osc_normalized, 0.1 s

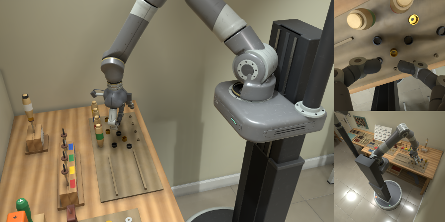R 484 -294 956, 1 0 -100, -45 -89 0, 27, tips 0 -26 158, 30 125 157, 0 24 160, -30 125 157. Base. Camera 631 819 1721, -26 -80 -54, -95 31 1

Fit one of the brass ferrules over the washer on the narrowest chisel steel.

[-0.042, -0.010, -0.085, 0.000, 0.000, 0.000, 0.65, 0.000, 0.000, 0.000, 0.000, 0.000, 0.000, 0.000, 0.000, 0.000, 0.000, 0.000, 0.000, 0.000, 0.000, 0.000]
